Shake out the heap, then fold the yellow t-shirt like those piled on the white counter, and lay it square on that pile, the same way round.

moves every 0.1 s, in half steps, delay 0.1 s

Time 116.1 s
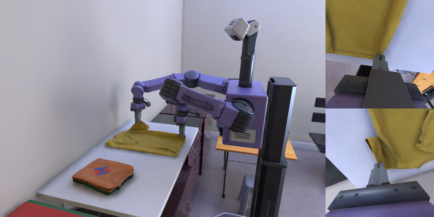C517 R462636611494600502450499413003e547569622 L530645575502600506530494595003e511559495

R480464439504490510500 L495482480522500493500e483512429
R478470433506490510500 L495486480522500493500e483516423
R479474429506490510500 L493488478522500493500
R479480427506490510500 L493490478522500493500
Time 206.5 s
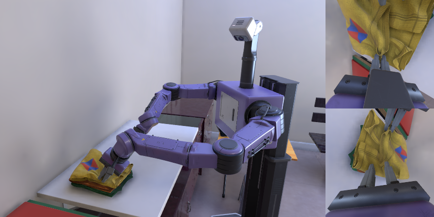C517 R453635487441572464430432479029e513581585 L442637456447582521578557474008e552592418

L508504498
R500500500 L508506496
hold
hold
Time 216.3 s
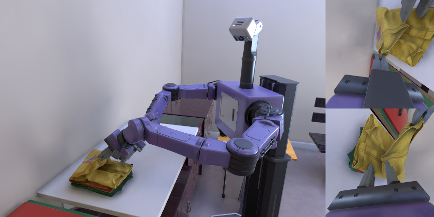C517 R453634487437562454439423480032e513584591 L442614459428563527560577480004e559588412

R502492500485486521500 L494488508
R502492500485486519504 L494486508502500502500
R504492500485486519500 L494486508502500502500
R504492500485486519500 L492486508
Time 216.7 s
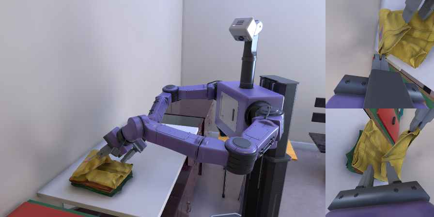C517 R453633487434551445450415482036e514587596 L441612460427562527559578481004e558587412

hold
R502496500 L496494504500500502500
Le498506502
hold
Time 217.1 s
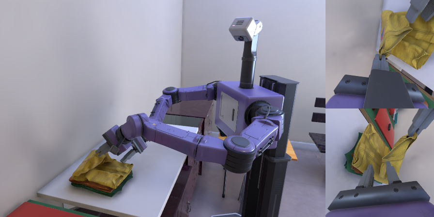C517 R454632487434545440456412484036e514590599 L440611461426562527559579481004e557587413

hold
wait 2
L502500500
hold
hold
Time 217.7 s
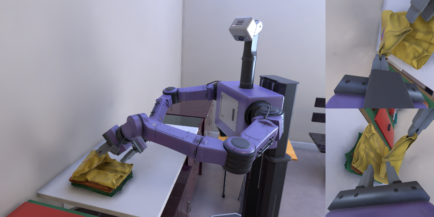C517 R454632487434545440456412484036e514590599 L440611461426562527559579481004e557588413

hold
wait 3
R496494498498500500507
R494490496498500500515
R490486494
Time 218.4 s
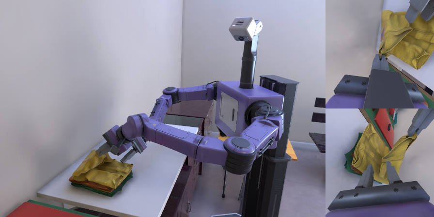C517 R454632487434544440456412484051e514590598 L440611461426562527559579481004e557588413

R488486494500500500507
R486488492
R484492491
R482494489
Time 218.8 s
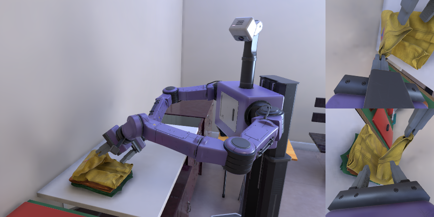C517 R452630486434544439456412484058e514589597 L440611461426562527559579481004e557588413

R478496487
R475496483
R471496481500500502503
R471496479
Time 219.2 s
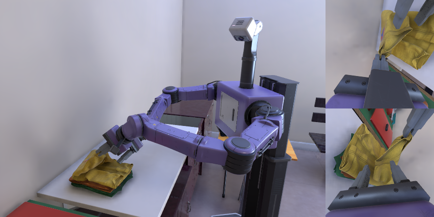C517 R448629483434544439456412484058e513588593 L440611461426562527559579481004e557588413

R471498481500500500503
R477498483500500500500 L500502500500500498500
R482498489 L502504498500500496500
R490498494 L504510496498500496500
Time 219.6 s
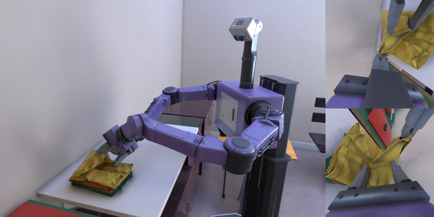C517 R444629480434544439456412484062e513588589 L440611461426562527559579481004e557588413

L506514492498500494500
L506518490498500494500
L508522488498500494500
L509526484498500494500
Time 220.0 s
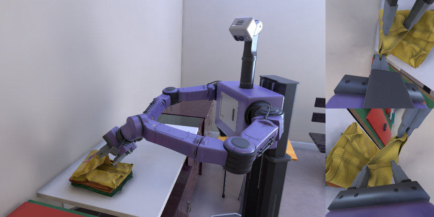C517 R443629480434544440456412484062e513588588 L441613460428564527561576480004e557588413

L511530482498500494500
L513534480498500494500
L513536480498500494500
L513538480498500494500e510514494
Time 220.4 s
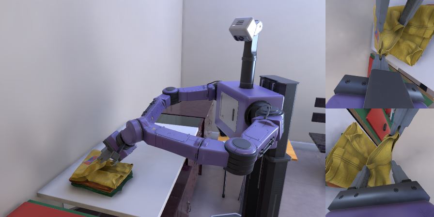C517 R443629480434544439456412484062e513588588 L442618457431567526564574479004e559589412

L513536480498500494500e510516494
R500500500 L508526486
L506516492
hold
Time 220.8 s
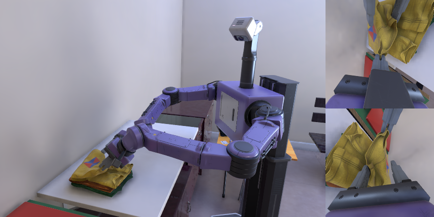C517 R443629480434544440456412484062e513588588 L444624454433569526566572479004e560591411

hold
hold
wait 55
R502500500500500500494
R504500502
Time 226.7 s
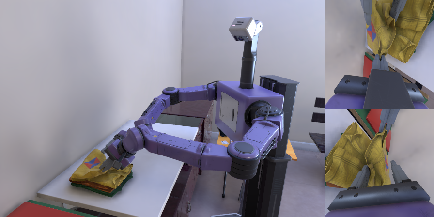C517 R443629480434544440456412484056e513588588 L444624454433569526566572479004e560591411

R508502506500500500491
R510504508
R512506508500500500490
R510510506
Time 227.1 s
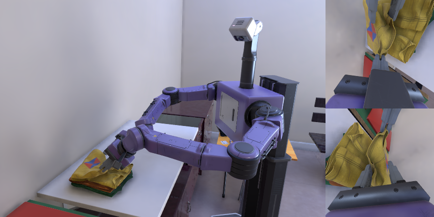C517 R444629481434544440456412484037e513588589 L444624454433569526566572479004e560591411

R510512504500500500490
R508514502
R508514502500500500491
R506514502
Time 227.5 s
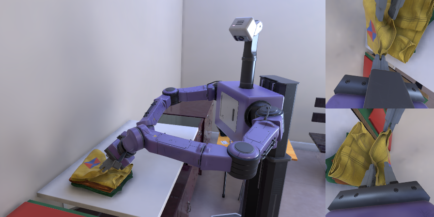C517 R445631481434544440456412484018e513590590 L444624454433569526566572479004e560591411

R504514502500500500492
R504514500
R502514498500500500490
R502512498
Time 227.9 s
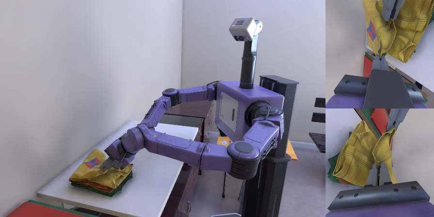C517 R446634481434544440456412484002e514591590 L444624454433569526566572479004e560591411

R502510498
R502508500
hold
hold
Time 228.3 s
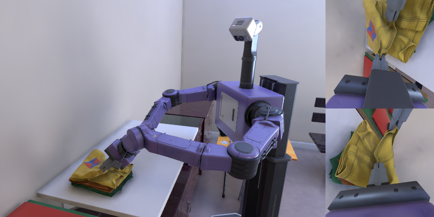C517 R446635481434544440456412484002e514592590 L444624454433569526566572479004e560591411

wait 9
R504492500500506500500e500506496 L500498500
R506486500502510500500
R508482500502514500500
R508480500502516500500
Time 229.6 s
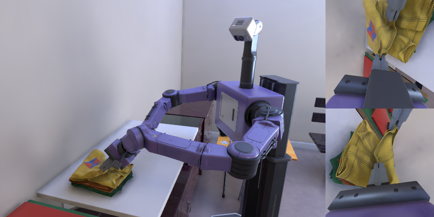C517 R447634481432544442455412485002e514592590 L444624454433569526566572479004e560590411

R508480500502518498500 L500498500
R508480500502518498500 L500498502
R508480500504518498500
R510480500504518500500
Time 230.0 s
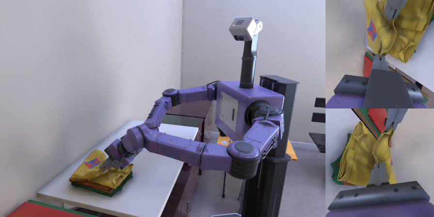C517 R448631481427545449454412488002e514590587 L444624454433569526566572479004e560590411

R510480500504520498500 L502498502500502502500
R510482502504522498500 L502496502500504502500
R510480502502526498500 L500496502502506504500
R512480502502526498500
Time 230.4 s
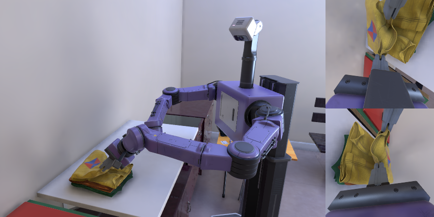C517 R449628481422547458452413492002e513586584 L444623455433569526565572478004e560590411

R514480500502528496500 L500498500502506504500
R514480500504528496500
R514482500504528496500 L502498502500506504500
R514482502504528498500 L502498502502506504500
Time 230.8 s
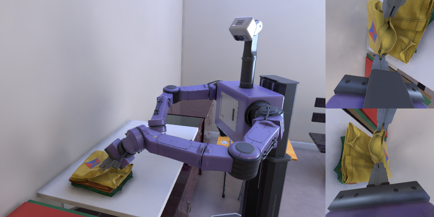C517 R451625482418549471450414498002e514582577 L444623455432567529563574477004e561591410

R516482503504528498500 L502498502
R518482501504526498500 L502498502502506504500
R518482501504526496500
R520482501502528496500 L502496502502506504500
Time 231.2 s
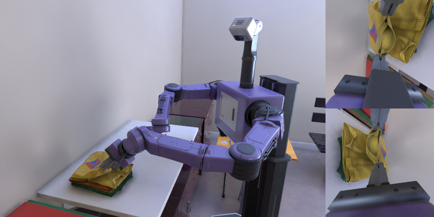C517 R454622482415550484449414504002e516578571 L445623455432566531561575475004e562591410

R520482501502528496500 L502496502502506504500
R520482499502526498500
R514486498502518498500 L502498502500504502500
hold
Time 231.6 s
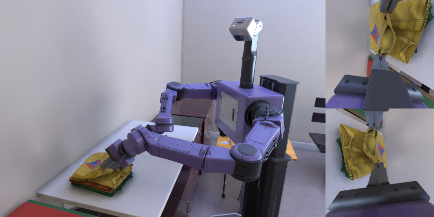C517 R457619482414552498448415510002e518575564 L445622455431564534559577474004e562592409

hold
R500500502500502500500
hold
hold
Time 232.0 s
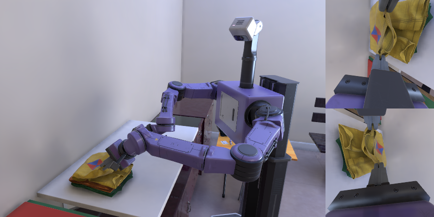C517 R457619482415552501448415511002e519575563 L445622455432564534559576474004e562592409

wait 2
R504504502 L502502506502500502500
R508510504 L506506510
R512516504 L507510514502500504500
R512520506 L508512512
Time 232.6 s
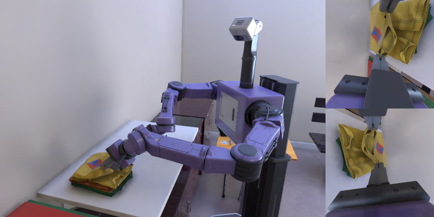C517 R458620482415552500448415511002e518575563 L445623456431564535558577474004e563592409

R512522506 L506512510502500504500
R512524506 L504514508502500504500
R512524504 L504516506502500506500
R512526504 L504520504502502506500
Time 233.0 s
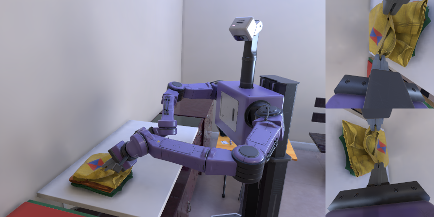C517 R460623483415552500448415511002e518576564 L446625458430562535557579475004e564593409

R512530502500502502500 L506524502504502508500
R514532502e500520496 L506526500504502508500
R512532502 L506526500504502508500
R510528502500502502500 L506524498504502508500
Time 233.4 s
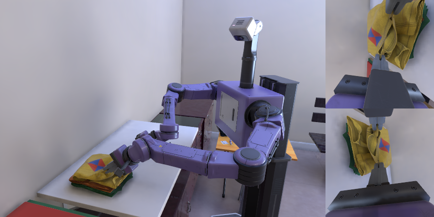C517 R462628483414551501449415512002e518579563 L447629458428558537553581476004e566595408

R508526504 L504522498
R508524502500502502500 L502520498502502506500
R508522502 L502518498502502504500e506516500
R506520502502500502500 L502518498502502504500
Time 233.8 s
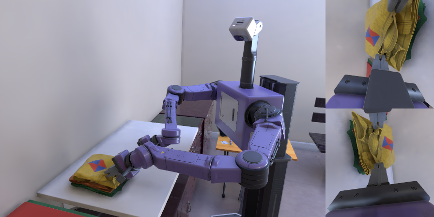C517 R463632484414550502450414512002e518581563 L448632458426555538550583476004e567597407

R504516502 L500514496502502504500
R504514502502500502500 L500512496502502504500
R504510502500500502500 L500508496
R502506502
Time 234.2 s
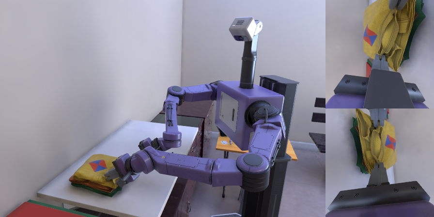C517 R464635484413550502451414511002e519582562 L448635457425553540548585477004e568599407

hold
hold
hold
L498498502500500500510
L496494504500500500516
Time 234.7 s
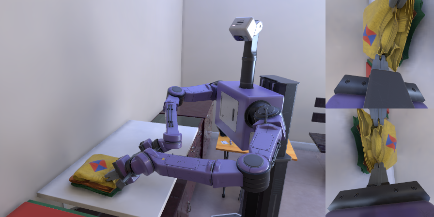C517 R464635484413549502451413511002e519582562 L448635457425553540548585477004e568599407

L496490504
L494490504500500500506
L496490504
L496492504
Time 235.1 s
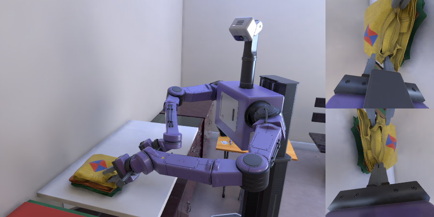C517 R464635484413549502451413511002e519582562 L447634457425553540548585477026e567599408

hold
L498496502
hold
hold
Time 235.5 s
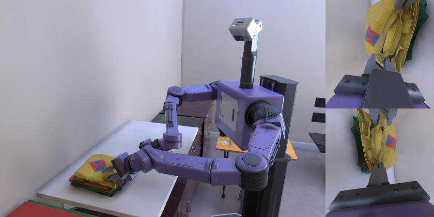C517 R464635484413549502451413511002e519582562 L446633458425553540548585477026e567598408

hold
L504498498500502502500
L506498496502502504500
L510498494
L510498496504502504500
L512496496502502504500
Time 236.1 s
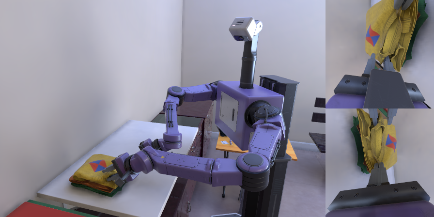C517 R464635484413549502451413511002e519582562 L447633457425552541546586477026e568598407

L510496496502502504500
L510496494502500504500
L510496496502500504500
L512498496502500504500
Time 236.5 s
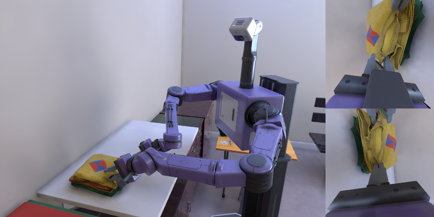C517 R464635484413549502451413511002e519582562 L449632456424549542544587478026e570598406

L512496496502502504500
L508498496502502504500
hold
hold
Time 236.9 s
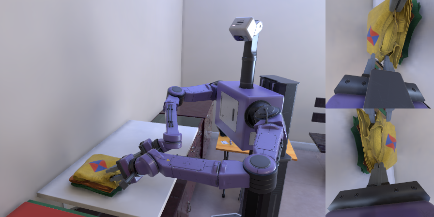C517 R464635484413549502451413511002e519582562 L451632456423547543542588478026e572598405

hold
hold
L504500498
L508500496502500502500
L510500496
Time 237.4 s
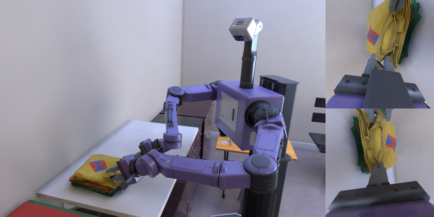C517 R464635484413549502451413511002e519582562 L451632456423547543542588479026e573598405

L512498496502502504500
L512498496
L512500494
L512500494502502502500
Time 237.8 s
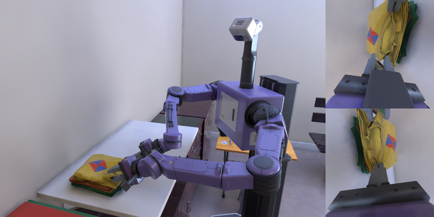C517 R464635484413549502451413511002e519582562 L453632455422545544540589479026e575598404

L512500494
L512500494
L512500496
L512500494
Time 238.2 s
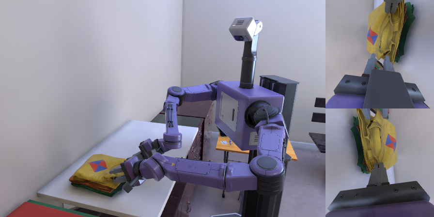C517 R464635484413549502451413511002e519582562 L455632454422544545539590479026e577598403

L512500494
L512500494
L514500497
L514500497
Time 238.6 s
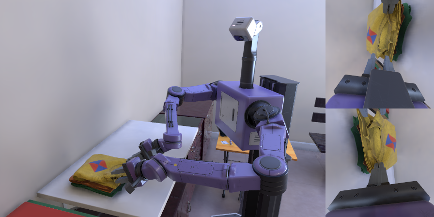C517 R464635484413549502451413511002e519582562 L457632453422544545539590479026e579598402

L514500495
L512500494
L512500496
hold
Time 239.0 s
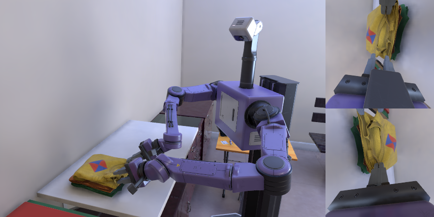C517 R464635484413549502451413511002e519582562 L459632452422544545539590479026e581597401

L506500498
hold
hold
hold
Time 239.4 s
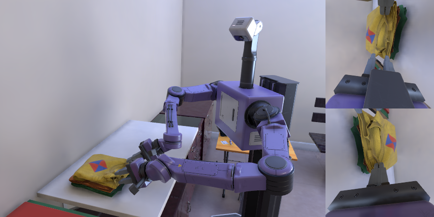C517 R464635484413549502451413511002e519582562 L460632452422544545539590479026e581597401

L498494502496500494495
L496490504493500486490
L494484504489500478500e476492507
L494482504485500473496
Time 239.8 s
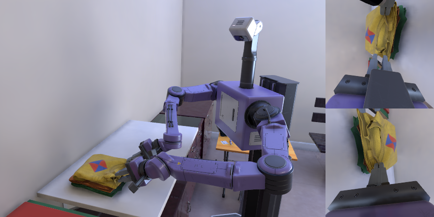C517 R464635484413549502451413511002e519582562 L459631452425550544544587477016e580596401

L492484504485500473500
L492486504485500473497
L488490506485500469500
L486494505481500465500
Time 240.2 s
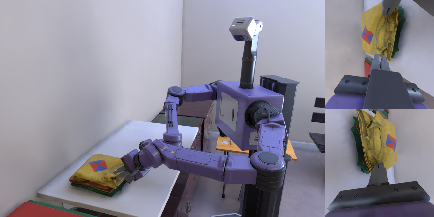C517 R464635484413549502451413511002e519582562 L458629453434564539556577470008e574594403

L484496509479500463500
L484496509479500461500
L482496509479500461500
L482496509479500461492
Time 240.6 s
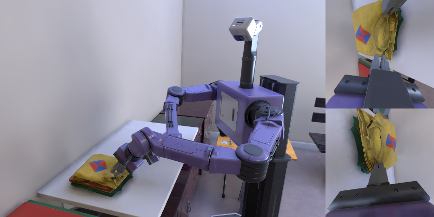C517 R464635484413549502451413511002e519582562 L455628454449580532571560462008e562590409

L482498509479500461500
L484500509479500461500
L486504507479500465500
L486512507481500467500
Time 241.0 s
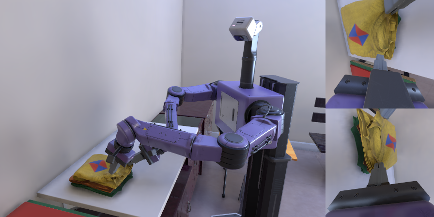C517 R464635484413549502451413511002e519582562 L452628455467592522581539457000e550585419

L490518506483500471500e444490568
L492522504485500473500e452498566
L496522500489500482500
L500520498
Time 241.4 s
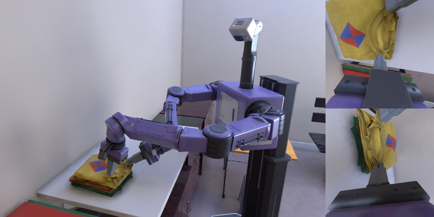C517 R464635484413549502451413511002e519582562 L451631456482597514586523454000e543583429

R502500500 L504518494
L506514490
R504500500 L506514488
R504500500 L504514488
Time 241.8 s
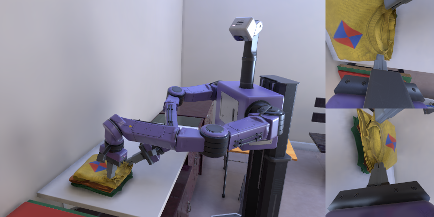C517 R464635484413549502451413511002e519582562 L451634455483598513586521454000e543584429

R504500500 L504514490
R504500500 L504514492
R506500498 L504514494
L504512494
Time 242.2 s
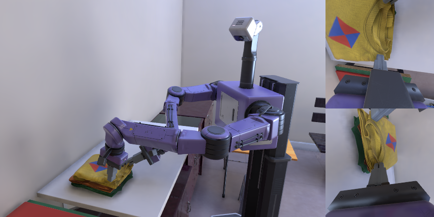C517 R465636484413549502451413511002e519582562 L452636453483598513586521454000e543585428

L502508496
R502500500
hold
hold
L500500500
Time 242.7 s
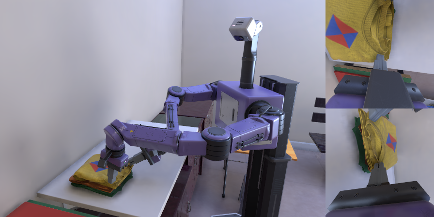C517 R465636484413549502451413511002e519582562 L452638453483598513586521454000e544586428

hold
R500500500500500500510
R498496502
R496492502500500500512 L500502500
R496488502500500498500
R496486500498500496500 L500504500
